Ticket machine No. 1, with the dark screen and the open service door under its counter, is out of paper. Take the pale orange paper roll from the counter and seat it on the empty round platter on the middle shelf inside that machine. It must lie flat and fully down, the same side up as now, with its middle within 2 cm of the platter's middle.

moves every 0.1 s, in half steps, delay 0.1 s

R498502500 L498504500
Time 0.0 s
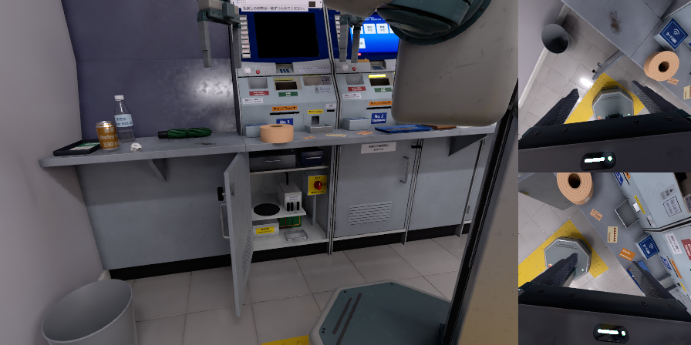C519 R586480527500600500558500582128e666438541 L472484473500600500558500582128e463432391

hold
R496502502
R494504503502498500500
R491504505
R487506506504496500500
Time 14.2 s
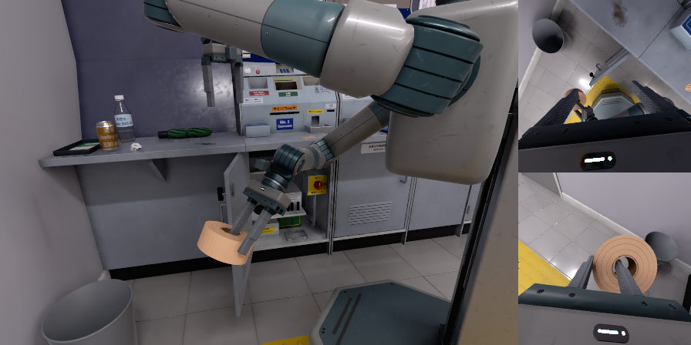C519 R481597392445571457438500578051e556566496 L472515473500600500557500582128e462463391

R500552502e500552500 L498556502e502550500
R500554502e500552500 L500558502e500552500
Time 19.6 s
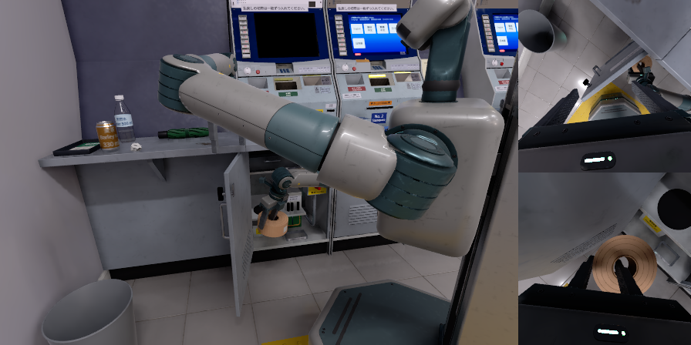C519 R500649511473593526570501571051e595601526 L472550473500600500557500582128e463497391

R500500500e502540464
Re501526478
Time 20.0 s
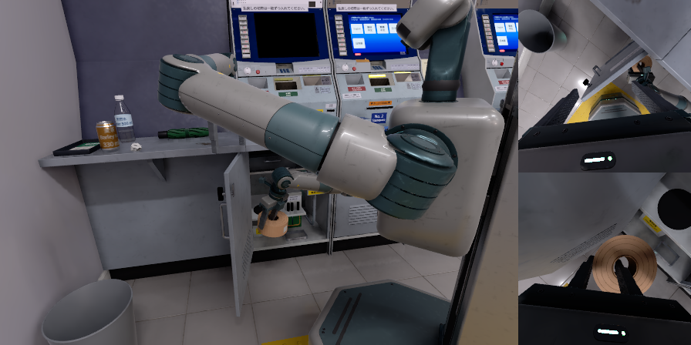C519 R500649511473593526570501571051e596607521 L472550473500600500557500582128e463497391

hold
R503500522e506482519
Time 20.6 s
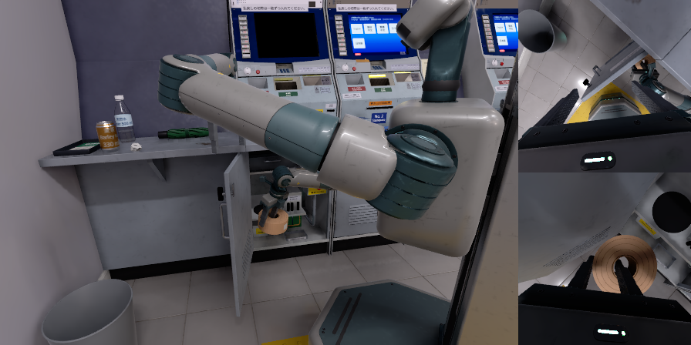C519 R501650522473593526570500571051e599601527 L472550473500600500557500582128e463497391

R511508626504498502500
R507510624506498501500
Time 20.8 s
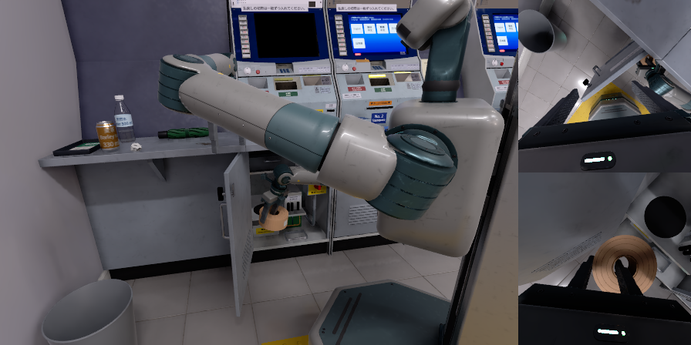C519 R502650532472592526570501572051e603599531 L472550473500600500557500582128e463497391

R503510621506498501500
R500510613506500503500e518482516
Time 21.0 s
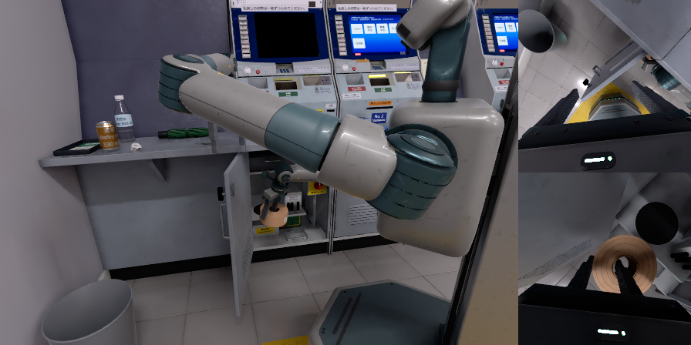C519 R502652542471592527569500572051e605596533 L472550473500600500557500582128e463497391

R497510607506500503500
R496514597
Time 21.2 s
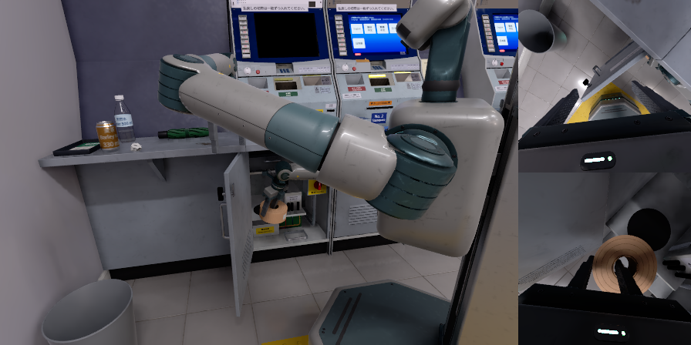C519 R502652551470591528569501572051e607595534 L472550473500600500557500582128e463497391

R495514591506500501500
R494514583
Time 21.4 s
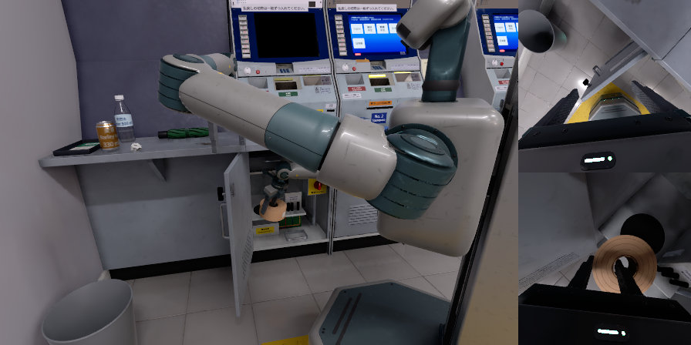C519 R502654559469591529569501573051e607594535 L472550473500600500557500582128e463497391

R493512575504498502500
R492512565504498502500
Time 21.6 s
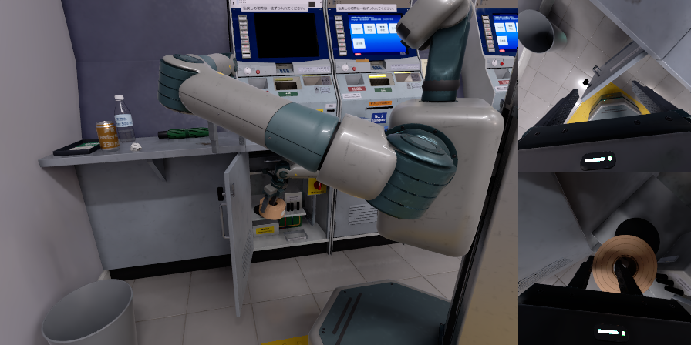C519 R501655565468590529569501573051e606593536 L472550473500600500557500582128e463497391

R493512557
R494516547
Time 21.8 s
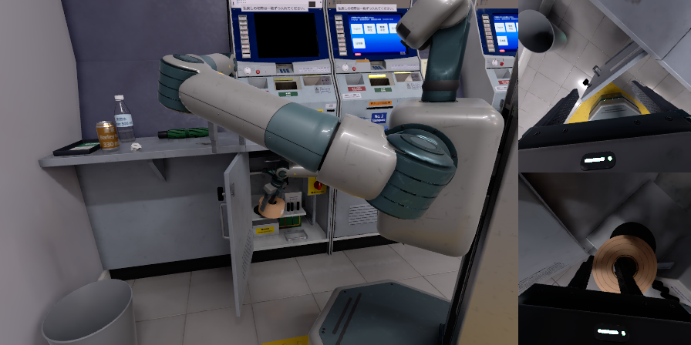C519 R500656570467590529568501573051e605592536 L472550473500600500557500582128e463497391

R494518537500500496500
R495520525497500494500
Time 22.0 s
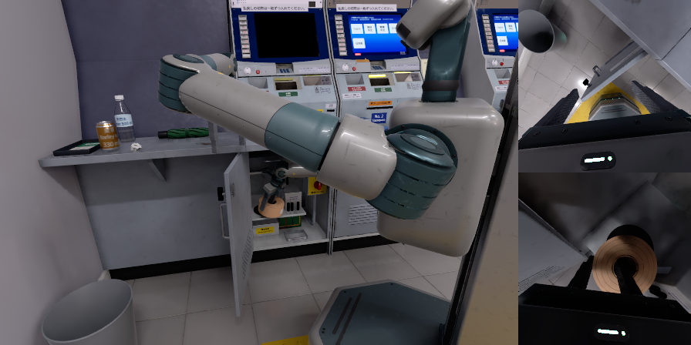C519 R500658574468590529568501573051e604591536 L472550473500600500557500582128e463497391

R496518515495500493500
R497518506495500491500
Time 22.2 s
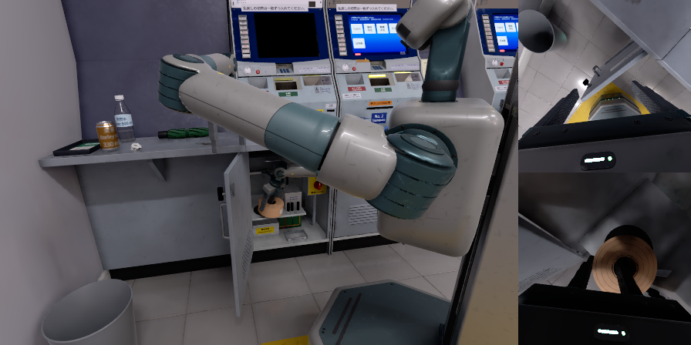C519 R500660575469591527568501573051e602591536 L472550473500600500557500582128e463497391

R498516502497500490500
R500512502
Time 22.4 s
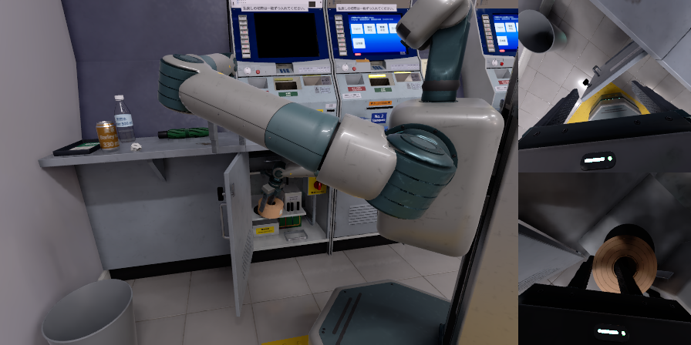C519 R499661575471592525568501573051e599591535 L472550473500600500557500582128e463497391

R500508502
hold
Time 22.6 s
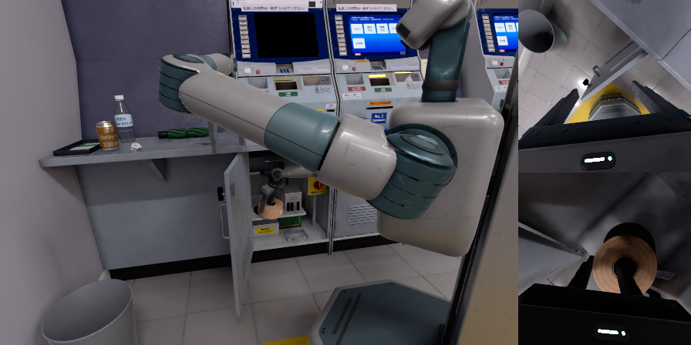C519 R499662576473593525568500573051e598591535 L472550473500600500557500582128e463497391

R498506500500500500516
hold
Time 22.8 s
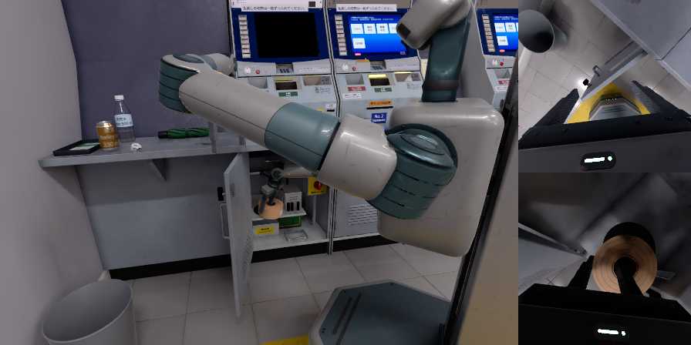C519 R499662576473593525568500573051e598591535 L472550473500600500557500582128e463497391

hold
hold
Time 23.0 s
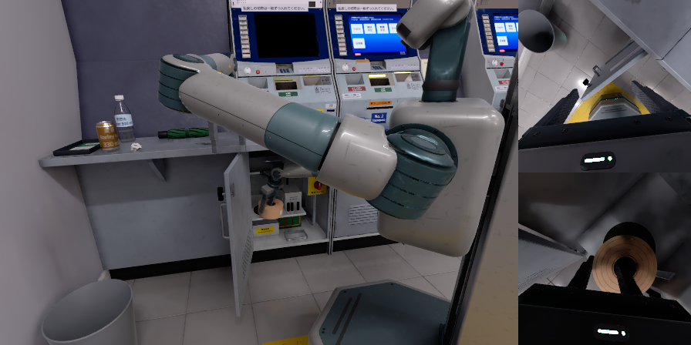C519 R499662576473593525568500573053e598590535 L472550473500600500557500582128e463497391

R500504500500500502500
hold
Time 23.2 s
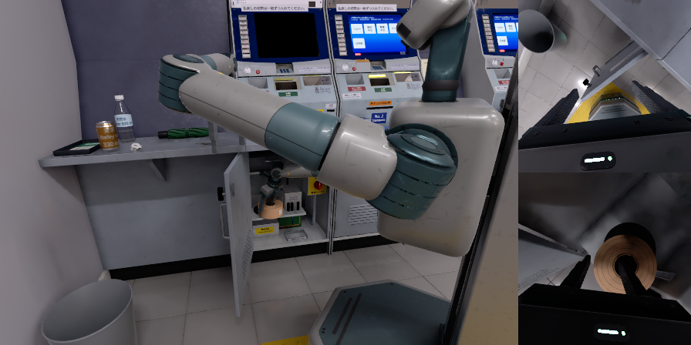C519 R499662576473593525568500573067e598591535 L472550473500600500557500582128e463497391

R500504502
R497504508502500504500
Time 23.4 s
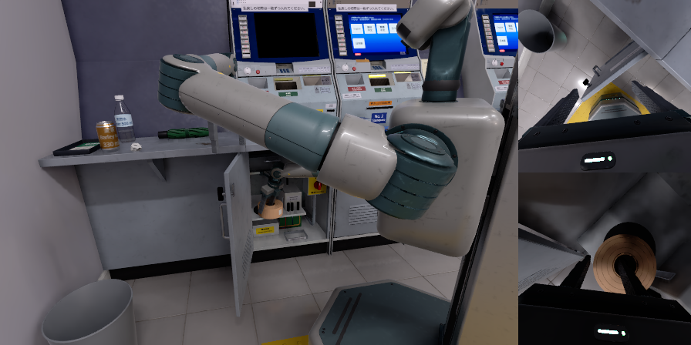C519 R499662576472593525568501573067e598591535 L472550473500600500557500582128e463497391

R494502519507500507500
R491502529511500511500
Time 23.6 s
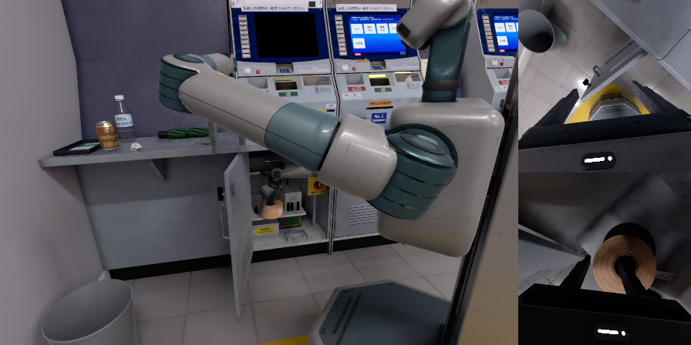C519 R499662577471592526568501573067e599591535 L472550473500600500557500582128e463497391

R490500537516500514500
R489498542518500516500
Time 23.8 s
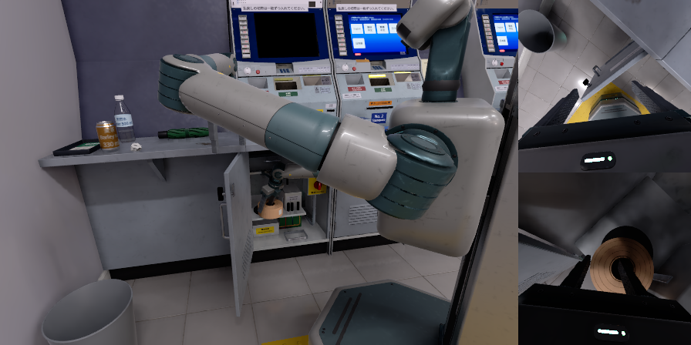C519 R498662579468590529568500573066e600591535 L472550473500600500557500582128e463497391

R487498544518500518500
R485500544518500518500e517516494
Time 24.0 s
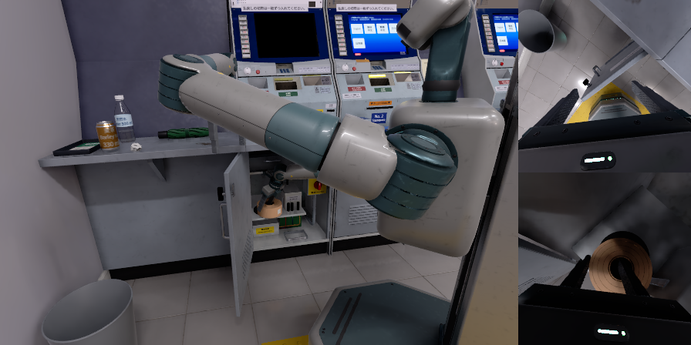C519 R497662583463587534568500573067e602592535 L472550473500600500557500582128e463497391

R485500540518500518500
R483500538518500518500
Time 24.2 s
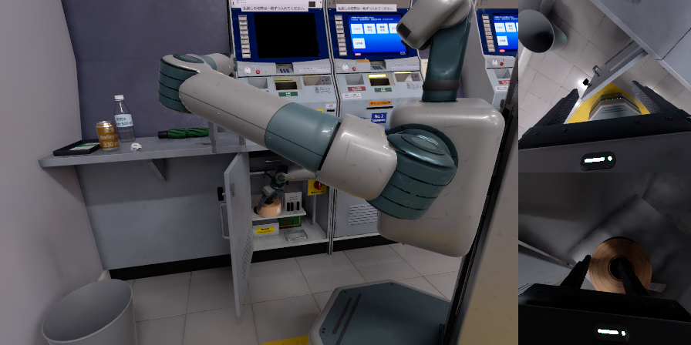C519 R496661586459583539568500573067e603594534 L472550473500600500557500582128e463497391

R484500536516500518500
R486500530514500514500
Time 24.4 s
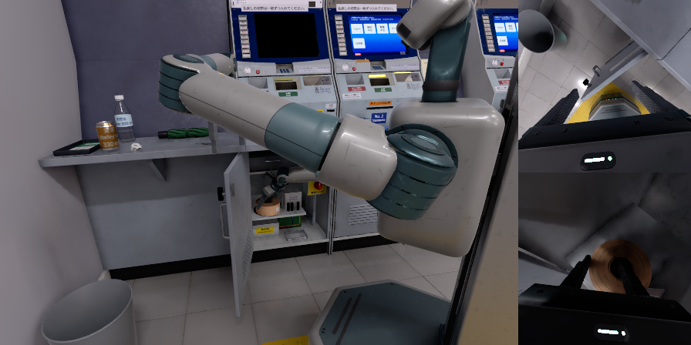C519 R495661589455578543568500573067e604595534 L472550473500600500557500582128e463497391

R487502524512500513500
R492504515
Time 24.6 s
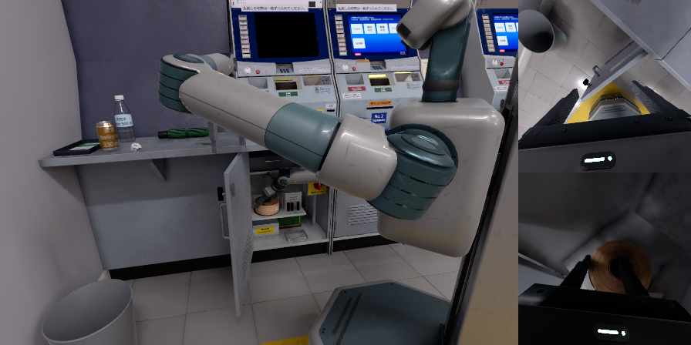C519 R494661591452575545568500573067e604596533 L472550473500600500557500582128e463497391

hold
R498504504
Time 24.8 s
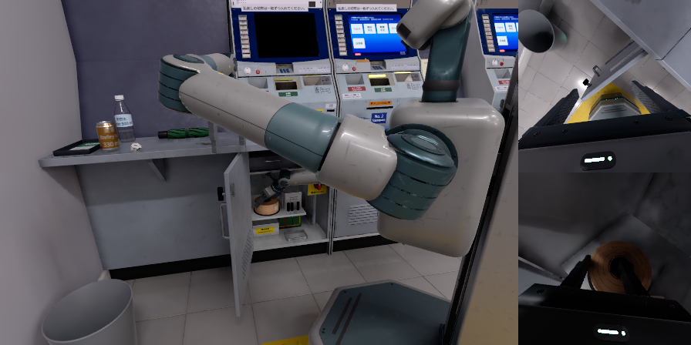C519 R493661592451574546569500573067e605596533 L472550473500600500557500582128e463497391

hold
hold
R507492493500500500505
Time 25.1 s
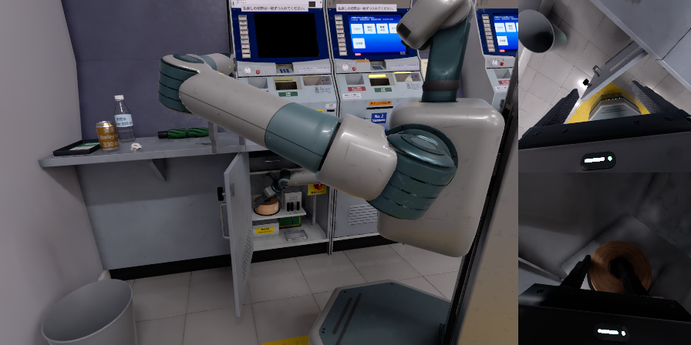C519 R493661592451573547568500573067e605596533 L472550473500600500557500582128e463497391

R516478486
R523468477
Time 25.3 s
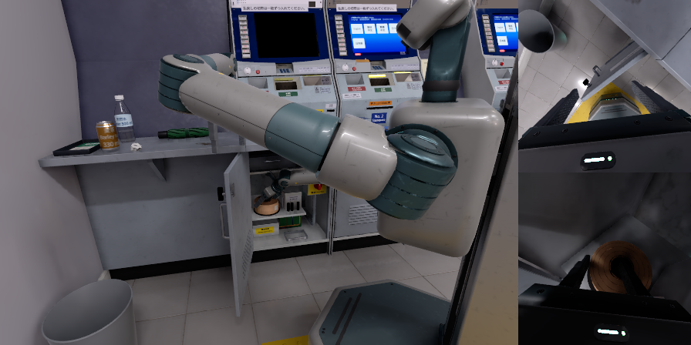C519 R494660592451573547569500573072e607596533 L472550473500600500557500582128e463497391

R526462469
R531464458498500498500
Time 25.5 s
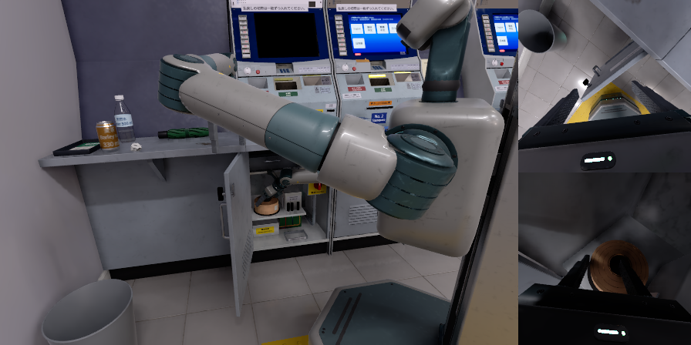C519 R496656590451573547569500573072e610595535 L472550473500600500558500582128e463497391

R536468447498500496500
R541476426493500493500e547496506
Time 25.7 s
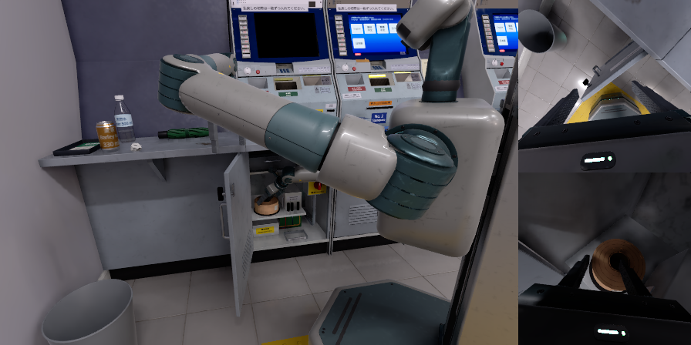C519 R499653586451574547569500573072e615595536 L472550473500600500557500582128e463497391

R545484406488498487528e543500503
R549496385484498484500e532500502
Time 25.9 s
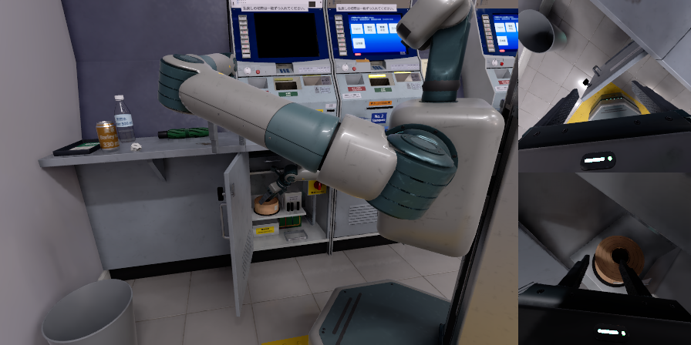C519 R502651580452575545569500573072e618595536 L472550473500600500557500582128e463497391

R551502375479500478500e522500501
R553508371477500477500
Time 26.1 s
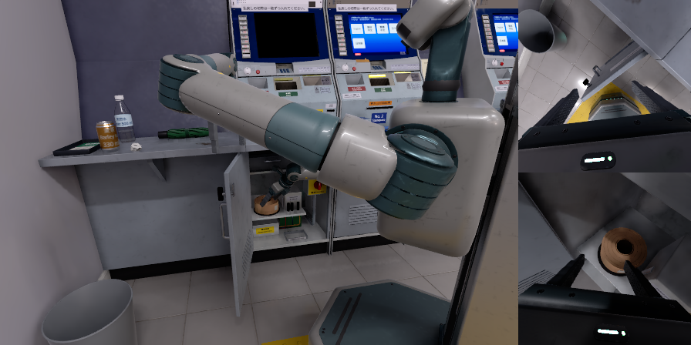C519 R506650571456579542568500573100e621595536 L472550473500600500557500582128e463497391

R551508373477500475500
R545508386479500476500
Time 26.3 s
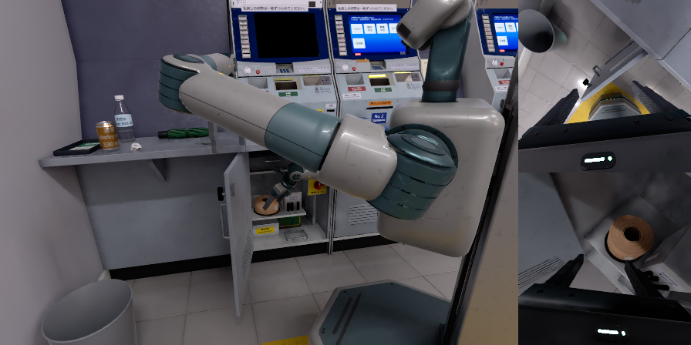C519 R511650560461585537568500573100e622595536 L472550473500600500557500582128e463497391

R535508407481500480500
R523506439
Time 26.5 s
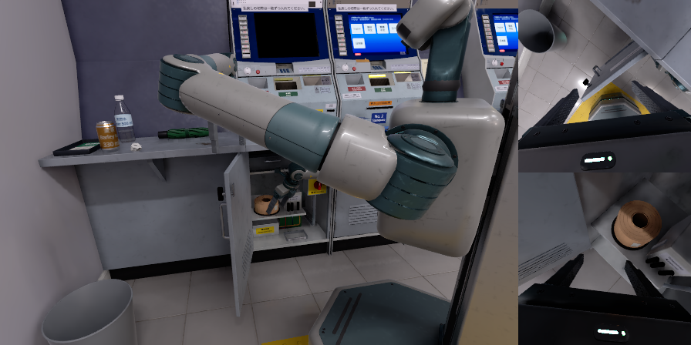C519 R515650551467589532568499573100e621595536 L472550473500600500557500582128e463497391

hold
hold
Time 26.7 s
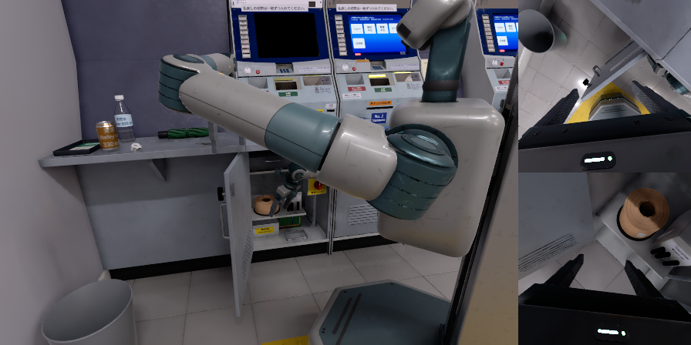C519 R517651546470591529568500573100e621595536 L472550473500600500557500582128e463497391

hold
hold
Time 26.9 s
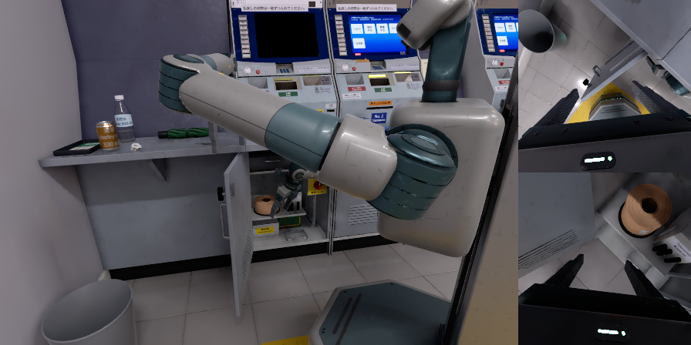C519 R517651545470591528568500573100e621595536 L472550473500600500557500582128e463497391

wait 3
R498506498
hold
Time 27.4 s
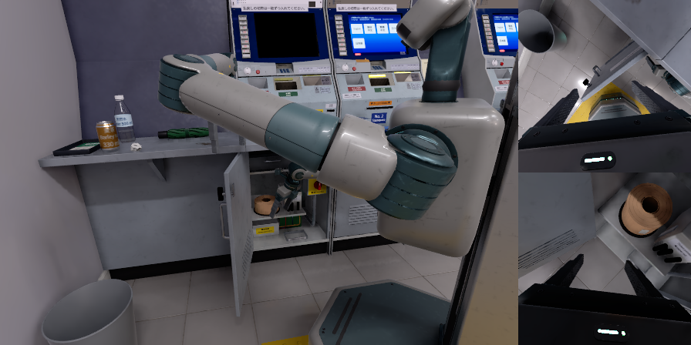C519 R517651545470591528568500573100e621595536 L472550473500600500557500582128e463497391

hold
R500504500
